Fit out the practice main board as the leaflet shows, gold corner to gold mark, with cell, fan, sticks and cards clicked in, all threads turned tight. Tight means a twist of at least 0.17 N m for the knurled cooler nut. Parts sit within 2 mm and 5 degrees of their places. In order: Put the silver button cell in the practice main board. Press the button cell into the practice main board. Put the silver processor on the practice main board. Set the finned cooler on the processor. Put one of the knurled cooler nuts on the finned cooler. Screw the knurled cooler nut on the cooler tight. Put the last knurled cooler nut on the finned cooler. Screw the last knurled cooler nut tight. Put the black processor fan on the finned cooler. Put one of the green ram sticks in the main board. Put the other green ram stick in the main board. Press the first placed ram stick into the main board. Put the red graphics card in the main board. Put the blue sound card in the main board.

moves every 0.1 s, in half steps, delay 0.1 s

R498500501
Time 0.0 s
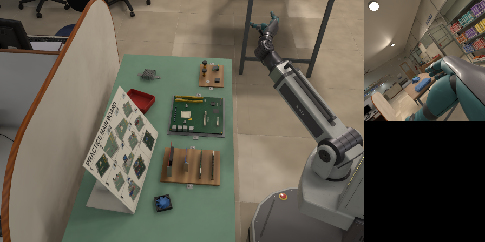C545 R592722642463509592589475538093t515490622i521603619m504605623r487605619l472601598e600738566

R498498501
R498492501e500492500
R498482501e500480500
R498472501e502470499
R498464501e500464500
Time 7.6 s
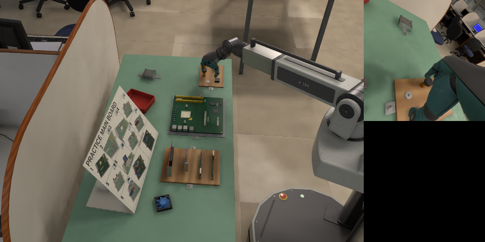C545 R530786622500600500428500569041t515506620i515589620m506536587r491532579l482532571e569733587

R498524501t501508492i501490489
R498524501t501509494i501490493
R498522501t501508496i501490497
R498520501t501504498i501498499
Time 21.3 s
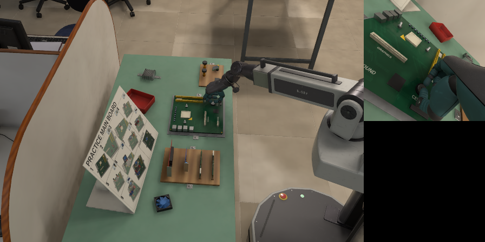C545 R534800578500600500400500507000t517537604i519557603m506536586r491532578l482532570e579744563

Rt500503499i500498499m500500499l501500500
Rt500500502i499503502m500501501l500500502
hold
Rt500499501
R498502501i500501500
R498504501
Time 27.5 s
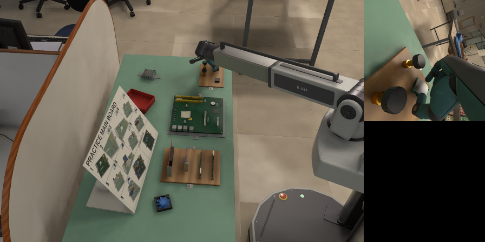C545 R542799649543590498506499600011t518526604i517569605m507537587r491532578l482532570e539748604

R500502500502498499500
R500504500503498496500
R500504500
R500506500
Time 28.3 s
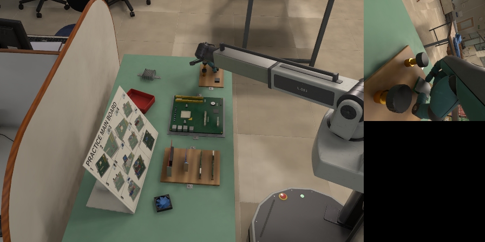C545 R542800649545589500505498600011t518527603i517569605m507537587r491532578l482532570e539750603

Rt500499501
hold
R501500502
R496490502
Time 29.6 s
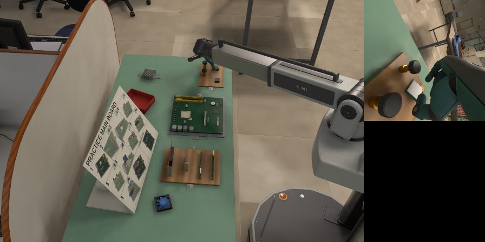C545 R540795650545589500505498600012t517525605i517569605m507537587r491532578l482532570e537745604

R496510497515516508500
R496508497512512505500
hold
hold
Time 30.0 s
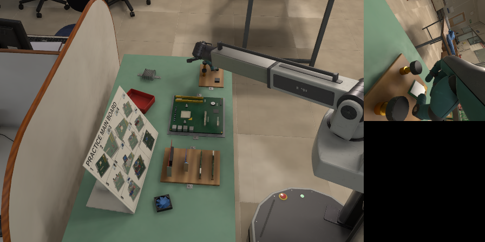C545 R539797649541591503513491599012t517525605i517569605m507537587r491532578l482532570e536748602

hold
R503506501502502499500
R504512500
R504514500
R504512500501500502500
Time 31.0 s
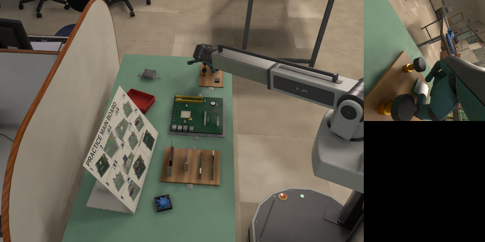C545 R540799649541591504514490599012t517525605i517569605m507537587r491532578l482532570e537750602

R504508498
R504506498
R503506501
R503506501t501500500
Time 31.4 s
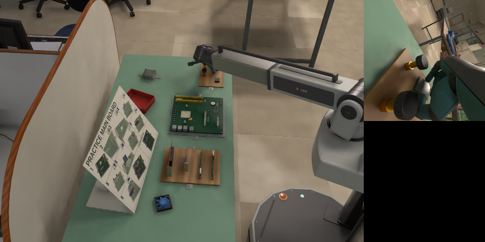C545 R541801649542591504513490599012t517526604i517569605m507537587r491532578l482532570e537751601

R503506501t501500500
hold
Rt501500500
hold
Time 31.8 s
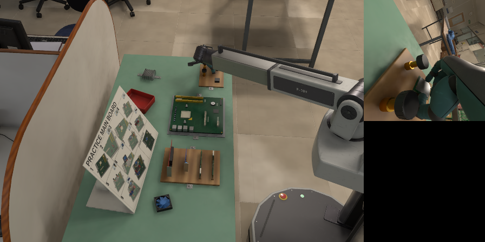C545 R541801649542591504513490599012t517526603i517570605m507537587r491532578l482532570e537752601

Rt501500501
hold
hold
hold
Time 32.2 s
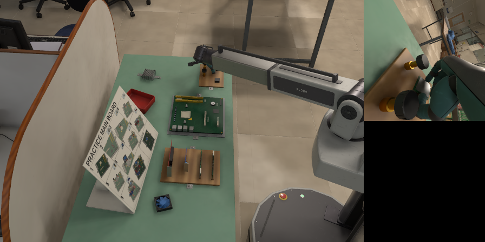C545 R541801649542591504513490599011t517526603i517570605m507537587r491532578l482532570e537752601

Rt501499502
hold
hold
hold
Rt501501502i500498500
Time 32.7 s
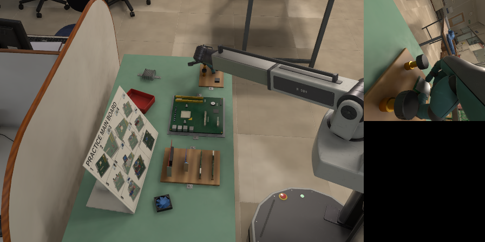C545 R541801649542591504513490599012t517526603i517570605m507537587r491532578l482532570e537752602

Rt500504501i500495500
Ri500499500
Rt500504500
Rt500499500i500499499
Rt501500500i501495499m500499499r500499499l501500500
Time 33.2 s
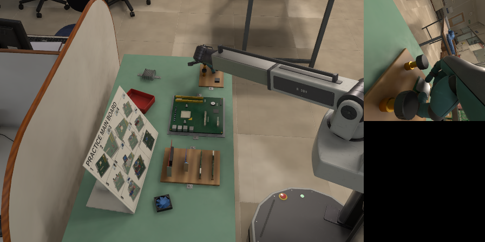C545 R541801649542591504513490599009t517528604i517569605m507537587r491532578l482532570e537752602

Rt501503499i501493497m500498496r500499496l501499497
Rt501505499i502492497l502499496
Ri501493497m500498496r500499496
Ri501492497m500498496r500499496l502500496
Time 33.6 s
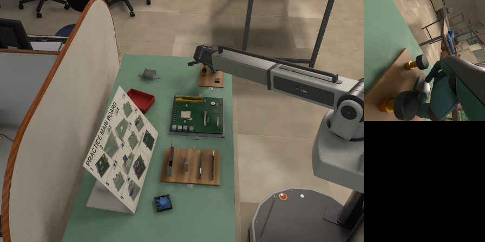C545 R541801649542591504513490599008t517528603i518568605m507535583r492531575l483531567e537752602

Rm500498496r500499496l501499496
Rm500499496r500499496l501499496
Rm500499496r500499496l501499496
Rm500499496r500499496l501500496
Rm500499496r500499496
R500504500m500499496r500499496l500500498
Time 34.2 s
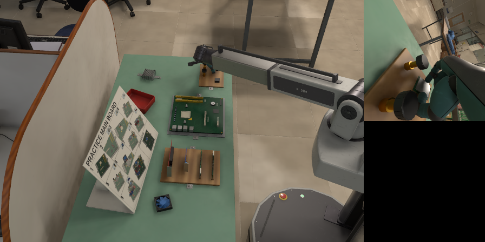C545 R541801649542591504512490599007t517528603i517568605m507532576r492529569l484530559e537752602

R500502500m500500496r500500496l500500498
R498496501
R496492500m500500497r500500496l500501499
R492488502
R492484502
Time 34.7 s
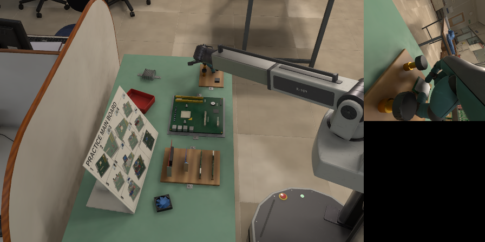C545 R541800649542591504513490599007t518527604i518567605m507532571r492529565l483531557e537751602

hold
R497496499
hold
hold
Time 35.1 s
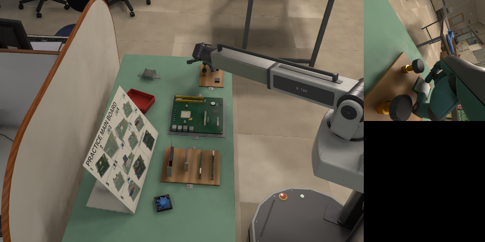C545 R540798649542591504513490599007t518527604i518567605m507532570r492529564l483531556e536749602

R501490493498494505500
R502480483495486512500
R508478464493476520500t499506497m500501500
R511484449492468527500
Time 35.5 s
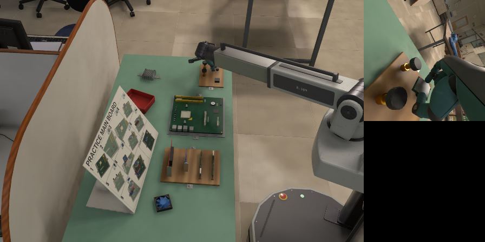C545 R539795646537593504506493600007t518527604i518567605m507532570r492529564l483531556e539746600

R515492435491460534500
R515500431492456536500
R514506433496456534500
R513512441499458532500
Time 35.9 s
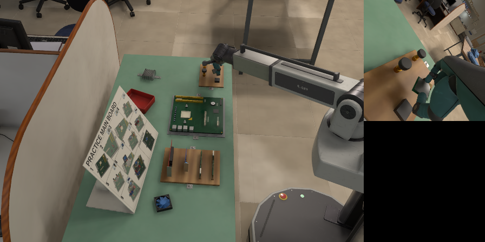C545 R542794633512599506477497597007t517528604i518567605m507533570r492529564l483531556e559741587

R510516456501466527500
R507518471500476521500
R502512487499488512500
R500506496500496504500
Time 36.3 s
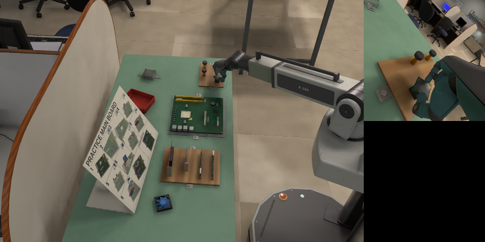C545 R543797624494600507458491590007t517528604i518567605m507533570r492529564l483531556e576744579

hold
hold
R499502503496498505500
R499504503491498509500
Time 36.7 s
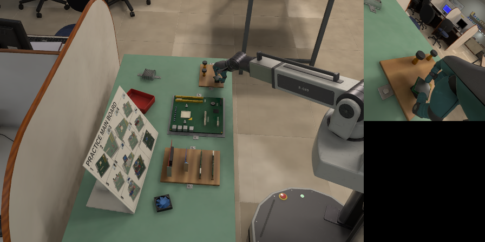C545 R543798624492599507457490590007t517528604i518567605m507533570r492529564l483531556e577745578

R499506503489498513500
R499508503491496512500
R500510500493498508500
R500510500497500504500
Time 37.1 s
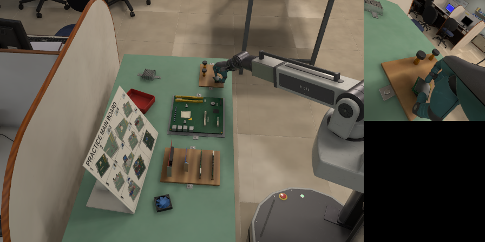C545 R543799624484599500455493589007t517528604i518567605m507533570r492529564l483531556e581746581

hold
R498504501
hold
Ri501493498
Rt500505498i501495499
Rt500502499i500498499r500500499
Rt500499500i500501500r500500501
R498502501r499500500
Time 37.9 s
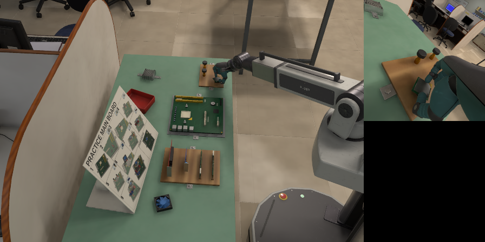C545 R543800624483599500456493589007t518528604i518568605m507533570r492529564l483531556e581747582

Rt500498500i500501500r500500499
Ri500502500r500500499
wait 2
R500498500
R500488500
R498478501m500501506r500500503l500500502
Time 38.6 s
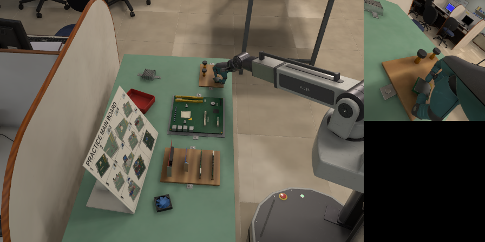C545 R543800624483599499456493589010t518526604i518570605m507533570r492528565l483531556e581747582

R498470501m500501511r500501506l500499506
R498470501m500502511l500499508
R500480500m500503510r499503507l500500506
Rm499502507r499502507l500501504
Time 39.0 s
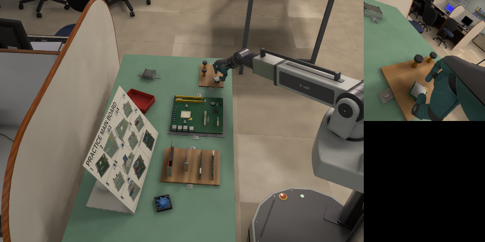C545 R543794624483599499456493589011t518526604i518570605m507534579r492529570l483530561e581742581

Rm500501503r499501506l500501503
Rm500501502
Rr500500502l500501506
hold
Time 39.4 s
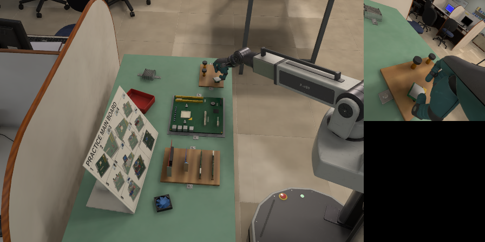C545 R543793624483599499456493589012t518526604i518570605m507536585r491531577l483531566e581741581

B501498500
B503493500
B506485500
R498502505l500501501 B510476500
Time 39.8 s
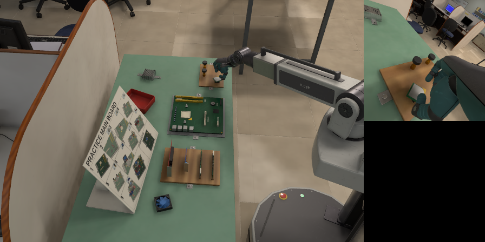C545 R543793625483599500456493589012t518526604i518570605m507536586r491531579l482532570e581741583

B513468500
B516462500
B519455501
Rm500500501 B522449501
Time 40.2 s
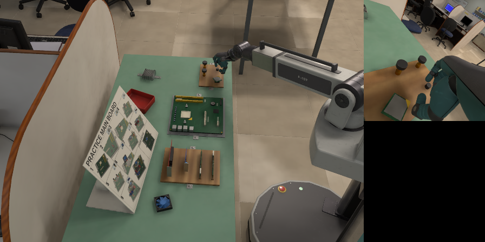C545 R544793639483599499456493589012t518526604i518570605m507536586r491531579l482532570e582741597

B523444500
B525441500
B526437501
B527435501
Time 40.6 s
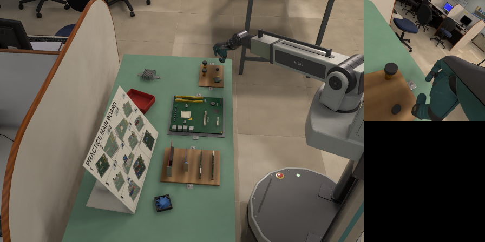C545 R545793664483599499456493589012t518526604i518570605m507536587r491531579l482532570e583741622

B528434500
B528434500
B527436501
B526437501
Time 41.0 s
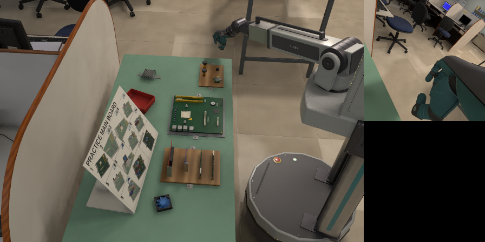C545 R546793694483599499455493589012t518526604i518570605m507536587r491531579l482532570e585741652

R500500500 B525441500
B523445500
B521451501
B518457501
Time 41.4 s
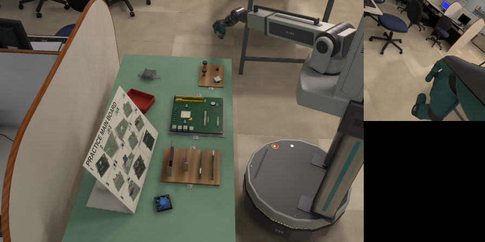C545 R547793722483599499455493589012t518526604i518570605m507536587r491531579l482532570e586741680

B515464500
B512472500
B509479500
B505487500
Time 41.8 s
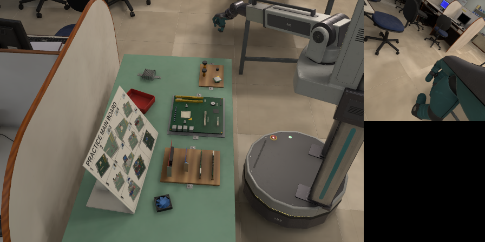C545 R548794739483599499455493589012t518526604i518570605m507536587r491531579l482532570e587741697

hold
hold
hold
hold
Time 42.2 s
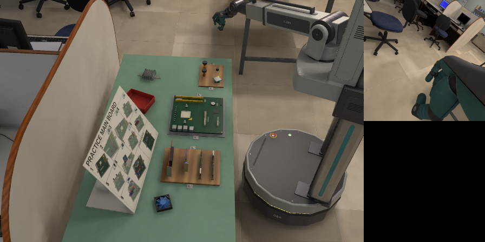C545 R548793742483599499455493589012t518526604i518570605m507536587r491531579l482532570e587741700

hold
R497490486503488501500t500501500
R493480465507472501500
R492480443513452502500
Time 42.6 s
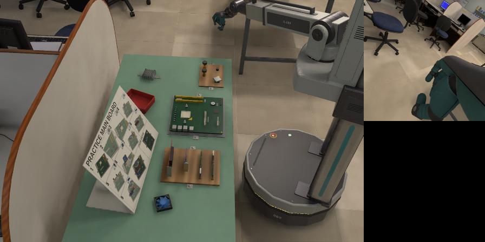C545 R548793742483599499454493589012t518526604i518570605m507536587r491531579l482532570e588741699

R491484425517438502500
R492488413521430505500
R490492410522430506500
R491494407523430506500t500499500
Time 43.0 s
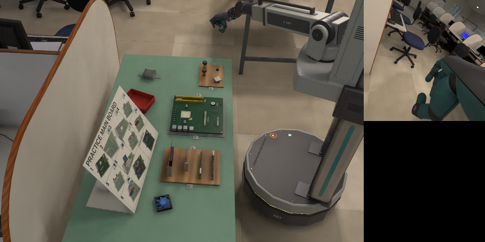C545 R547789726481598504421482559011t518526604i518570605m507536587r491531579l482532570e595740691

R491496403522430504500
R491498403522430502500
R490500401522430502500
R491500403519432501500
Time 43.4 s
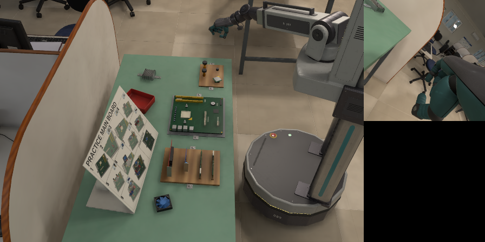C545 R545788706475596511404474510012t518526604i518570605m507536587r491531579l482532570e599740683

R490502401517432498500
R491502403516432496500
R493502402515430494500
R493504402511430492500
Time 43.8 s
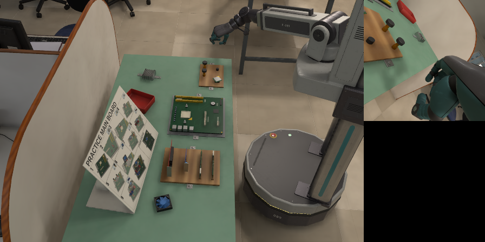C545 R543788685470595512411477459012t518526604i518570605m507536587r491531579l482532570e597740676

R490506401509430488500
R491506403509430486500
R492506405505432484500
R492506405502430483500
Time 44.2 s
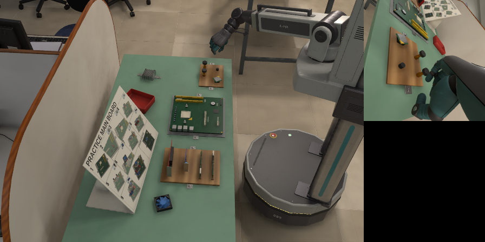C545 R542789666472596507437487424012t518526604i518570605m507536587r491531579l482532570e587737669

R492508405501428481500
R492510409500428479500
R492512413498428479500
R494514417495430478500
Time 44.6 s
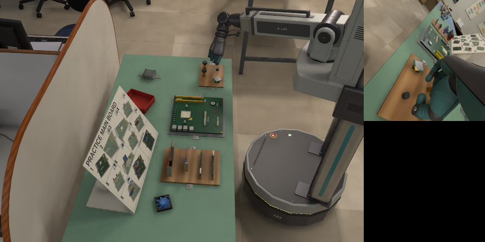C545 R541790643484599498488496401012t518526604i518570605m507536587r491531579l482532570e570736659

R496518425496432480500
R496520443496444484500
R498520462496460488500
R499514482497480495500
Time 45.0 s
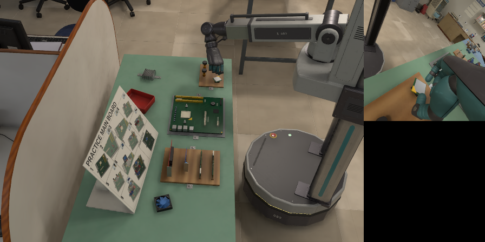C545 R541794627500600493535493406012t518526604i518570605m507536587r491531579l482532570e551741647

hold
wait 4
R499500503
hold
hold
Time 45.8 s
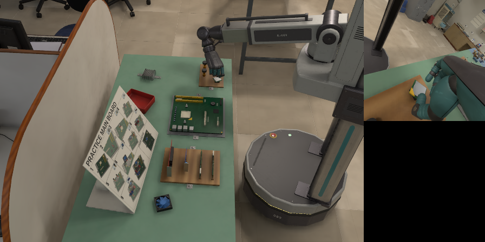C545 R541796624503600492543491410012t518526604i518570605m507536587r491531579l482532570e547743644

R498506501499498498500
R496514500
R496516500499500498500
R498512501
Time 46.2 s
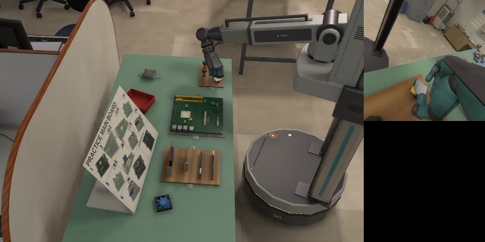C545 R540798624504600491543491410012t518526604i518570605m507536587r491531579l482532570e546744644

R500506500
hold
hold
hold
R501502502499500498500
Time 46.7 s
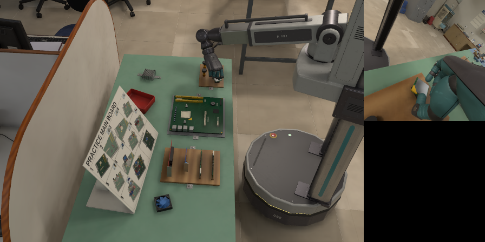C545 R541799624504600491543490410012t518526604i518570605m507536587r491531579l482532570e546746644

R501504502498502496500
R501506502
R501506502
R499506503
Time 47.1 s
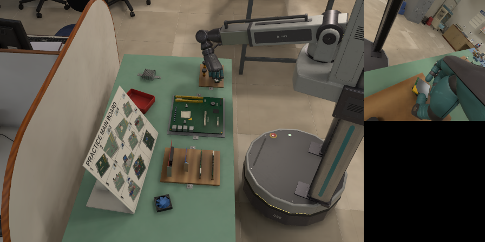C545 R541800624505599490542489410012t518526604i518570605m507536587r491531579l482532570e546747644

R499506503
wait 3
Rt500503500i500497500
Rt500505500i500496500
Rt500503500i500496500
Rt500501499i500499499
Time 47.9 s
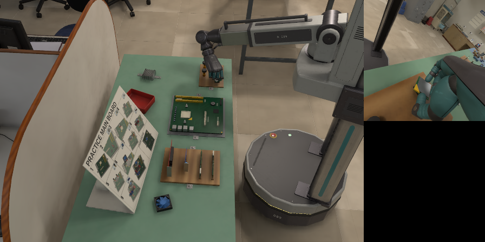C545 R541800624505599490542489410011t517526604i517569605m507536587r491531579l482532570e546748645

Rt500504498i501496498m500499498r500500497l500500499
Rt500506498i501493497m500498496r500499496l501499496
Rt500507498m500498496r500499496
Rm500498496r500499496l502499496
Rm500498496r500499496l502500496
Rm500498496r500499496l501500496
Rm500499496r500499496l501499496
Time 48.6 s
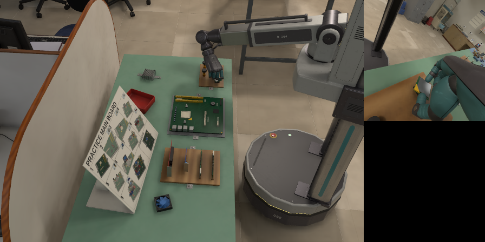C545 R541801624505599490542489410010t517526604i517569605m507534582r491530574l483531565e546748645

Rm500499496r500499496l500499496
Rm500499496r500499496l500500496
R500498500m500499496r500499496
R498494501m500499496r500499496l500500498
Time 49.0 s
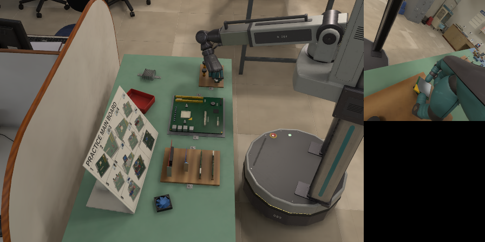C545 R541801624505599490542489410009t517526604i517569605m507532576r492529569l483531559e546748645

R499490503r500500496
R499486503m500500497
R501482502
R501486502m500501498r500500497
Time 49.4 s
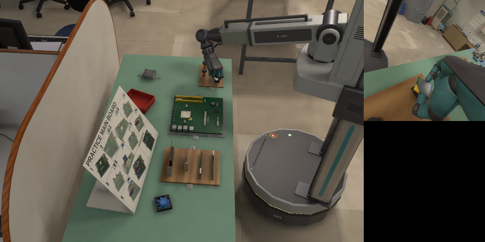C545 R541798624505599490542489410008t517526604i517569605m507531572r492528566l483531557e546746644

R499494503
hold
R498500501
hold
R499490498500502500500
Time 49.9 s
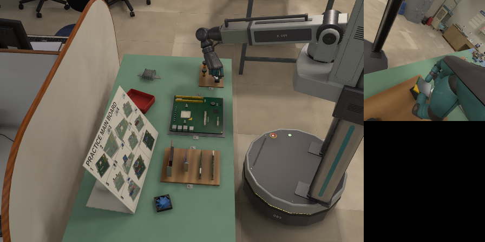C545 R541797624505599490542489410009t517526604i517569605m507532571r492528565l483530557e546744644

R494474494500506500500
R488466482502518499500
R478466467504534498500
R470474453504548500500
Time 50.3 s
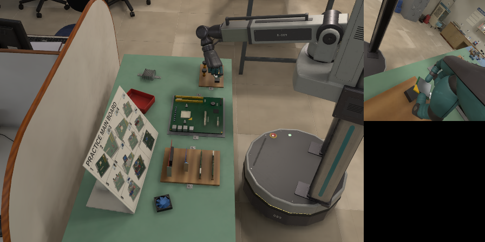C545 R539792622505599491536490407009t517526604i517569605m507532571r492528565l483530557e547740643

R462480443504558500500
R459486436503560501500
R457490432503562501500
R459496431501562502500
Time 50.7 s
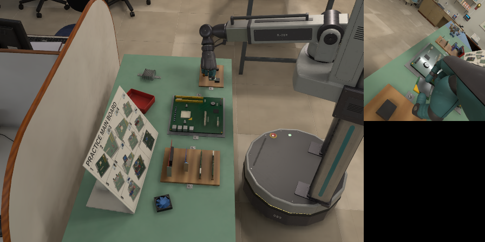C545 R532788610503600493498493400009t517526604i517569605m507532571r492528565l483530557e551736635

R457500432501562502500
R457502432501562502500
R457504432502560504500
R457506432502560504500
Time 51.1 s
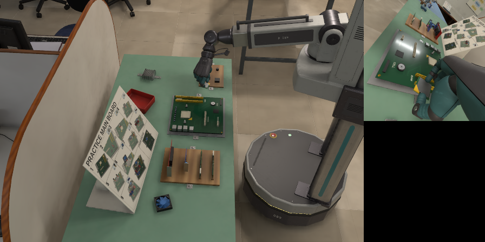C545 R523788595500600494455495411009t517526604i517569605m507532571r492528565l483530557e556735621

R457508432500562504500
R458510434500560504500
R458512434499562503500
R459516436499562503500
